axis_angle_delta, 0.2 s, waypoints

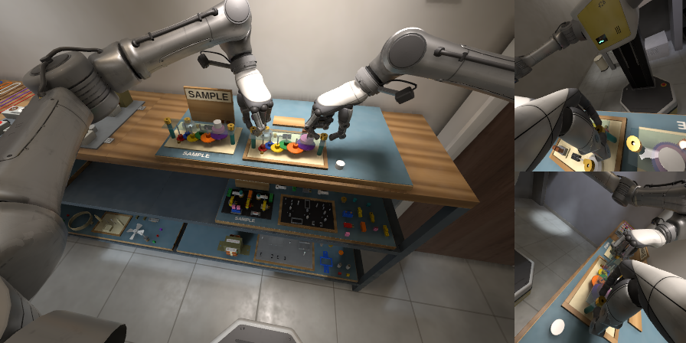R 598 -90 945, 1 -2 -100, -4 100 -2, 11, tips 17 31 122, 18 70 123, 7 47 78, -11 43 69. L 599 100 947, 1 -1 -100, 76 65 0, 5, tips 17 -36 122, 18 -67 124, 7 -47 71, -11 -45 62. Base. Camera 135 13 1294, 67 11 -74, 16 -99 0

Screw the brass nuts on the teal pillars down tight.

right position: 0.0 0.1 0.1; rotation: 0.02 0.02 1.00 29.0; gripper: 0.5; thumb: 0.1 0.4 0.0; index: 0.1 -0.4 0.0; middle: -0.1 0.0 0.2; ring: 0.0 0.0 0.2
left position: 0.0 -0.2 0.1; rotation: 0.08 0.03 -1.00 6.5; gripper: 0.6; thumb: 0.0 0.1 0.0; index: 0.0 -0.2 0.0; middle: 0.0 0.0 0.0; ring: 0.0 0.0 0.0
base: 0.0 0.0 -0.1
